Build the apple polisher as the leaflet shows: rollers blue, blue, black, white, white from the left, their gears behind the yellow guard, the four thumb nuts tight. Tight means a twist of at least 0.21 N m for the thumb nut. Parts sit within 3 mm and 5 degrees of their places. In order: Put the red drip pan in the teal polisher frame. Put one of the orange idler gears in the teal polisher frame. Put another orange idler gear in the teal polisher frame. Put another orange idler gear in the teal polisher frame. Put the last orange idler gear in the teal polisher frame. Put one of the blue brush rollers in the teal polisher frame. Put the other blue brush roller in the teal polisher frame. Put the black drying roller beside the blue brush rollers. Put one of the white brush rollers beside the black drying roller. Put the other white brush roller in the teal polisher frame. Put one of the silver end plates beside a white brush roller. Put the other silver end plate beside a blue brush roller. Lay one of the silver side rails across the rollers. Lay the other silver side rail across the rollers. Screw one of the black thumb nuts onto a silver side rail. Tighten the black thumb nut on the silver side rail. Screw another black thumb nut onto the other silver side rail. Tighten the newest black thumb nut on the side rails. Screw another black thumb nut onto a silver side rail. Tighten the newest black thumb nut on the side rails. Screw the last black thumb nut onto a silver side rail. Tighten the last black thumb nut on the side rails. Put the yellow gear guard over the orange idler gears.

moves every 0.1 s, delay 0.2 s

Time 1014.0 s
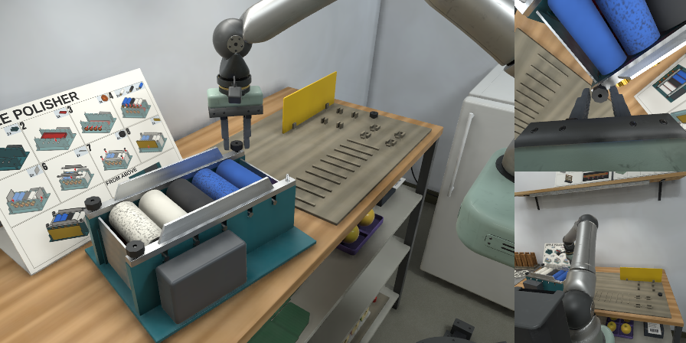C531 R490611461501600500407500464033e573520476

R500500500500445500500
R500500500500452500500
R500500500499473500500
hold
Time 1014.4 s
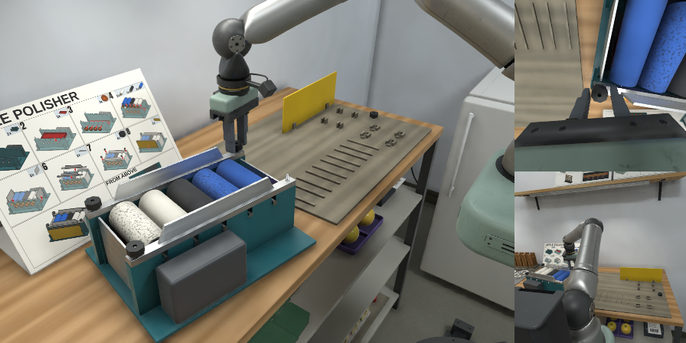C531 R490611461501600500463500407033e574524481

R500500500500499500500
hold
R500500500500500500467
hold
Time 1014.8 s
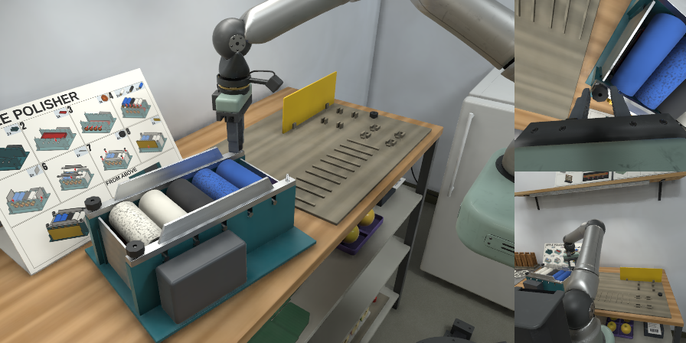C531 R490611461501600500477500403033e574524481

hold
hold
R500500499500507501500
R500500499500528500500
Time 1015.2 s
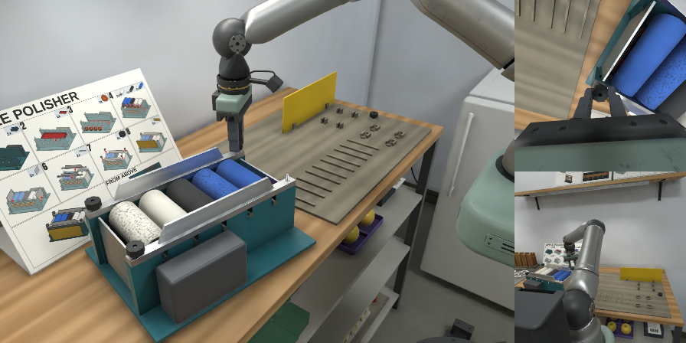C531 R490611461501600500477500403025e574524481

R500500499500547500500e499493492
R500500499500554500500
R500500499500555500500
R500500499500555500500
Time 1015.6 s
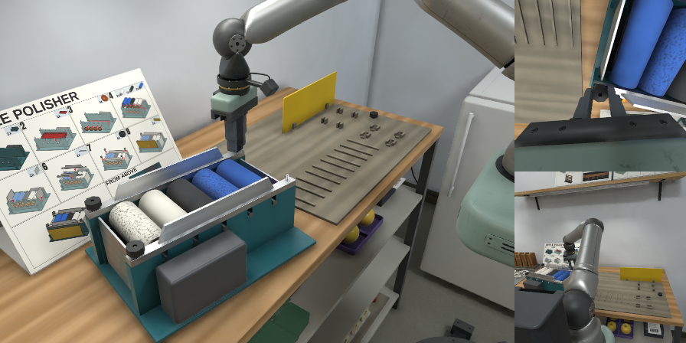C531 R490611461500600500434500425025e574521478

R500500499500555500500
R500500499500555500500
R500500499500555500500
R500500499500555500500
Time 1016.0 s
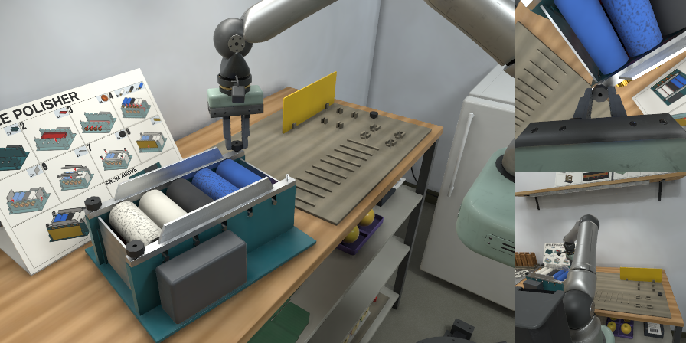C531 R490611461500600500400500499025e573517472

R499500499500555499500
R499500499500555499500
R499500499500555500500e498496487
R499500499500555500500
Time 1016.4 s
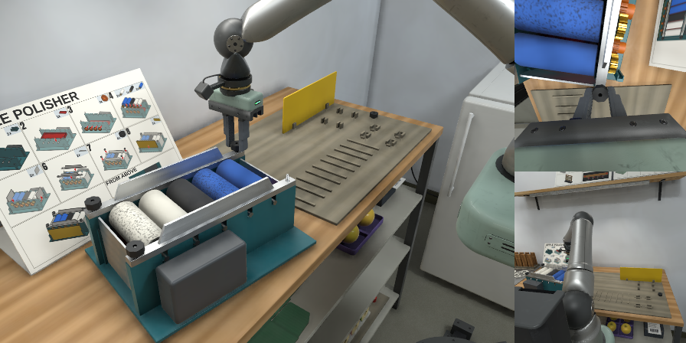C531 R491611461500600500432500574025e572514465

R499500499500555500500
R499500499500555500500
R499500499500555500500
R499500500500554500500
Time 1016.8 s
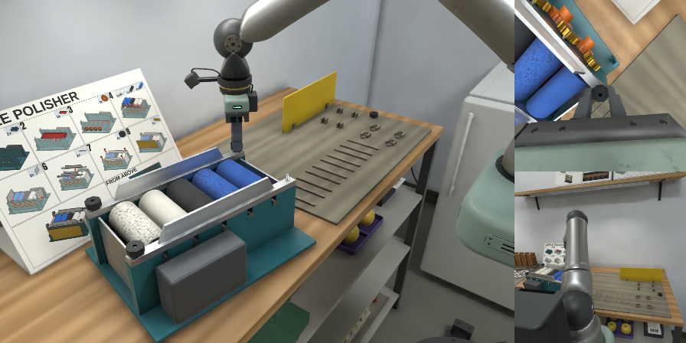C531 R491611461500600500510500600025e571512458

R499500500500555500500
R499500500500555500500
R499500500500555499500
R499500500500555499500
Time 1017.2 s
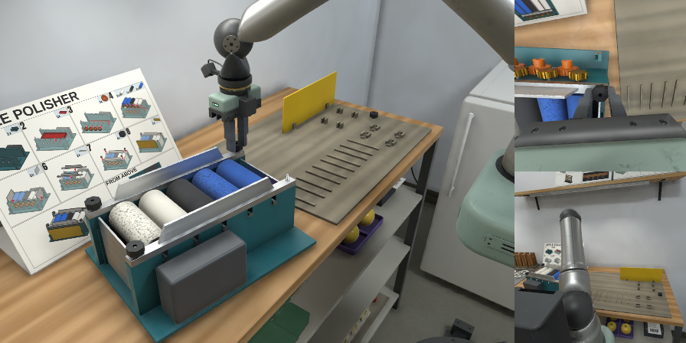C531 R491611461500600500580500559025e570510451

R499500500500555500500
R500500500501555500500
R500500500500554500500
R500500500500555500500
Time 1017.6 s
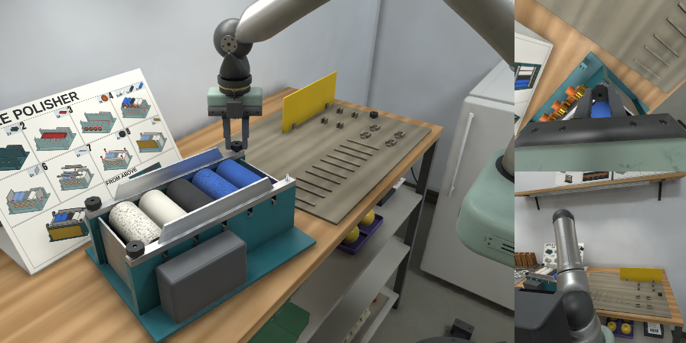C531 R490611461500600500598500480025e569510444

R500500500500548499500e497502489
R500500500500527499500
R500500500500508500500
hold
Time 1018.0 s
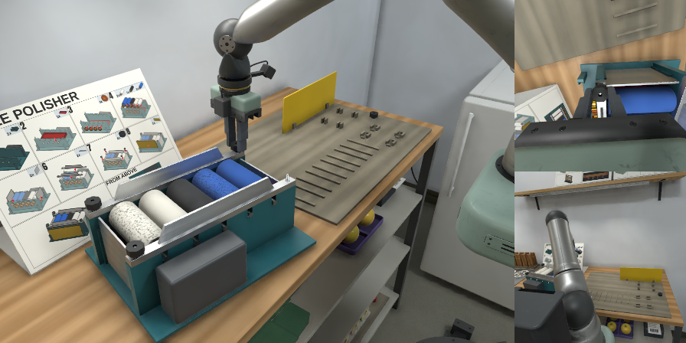C531 R490611461500600500559500419025e568511439

hold
R500500500500500500515
R500500500500500500508
hold
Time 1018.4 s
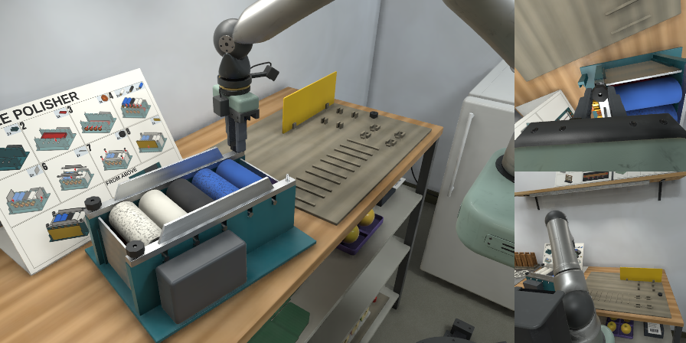C531 R490611461500600500557500418025e568511439

hold
R500500500500493500500
R500500500500472500500
R500500500500453500500
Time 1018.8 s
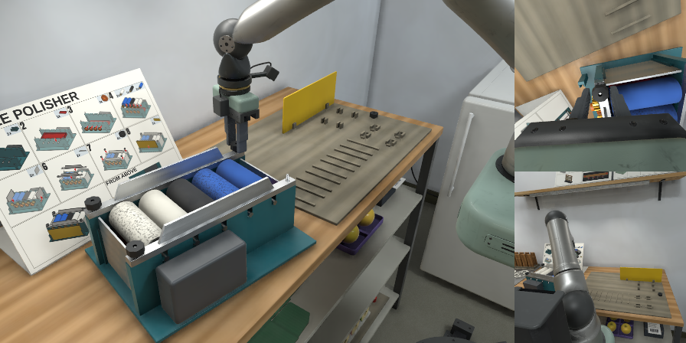C531 R490611461500600500558500419033e568511439

R500500500500446500500
R500500500500446500500
R500500500500446500500
R500500500500445500500
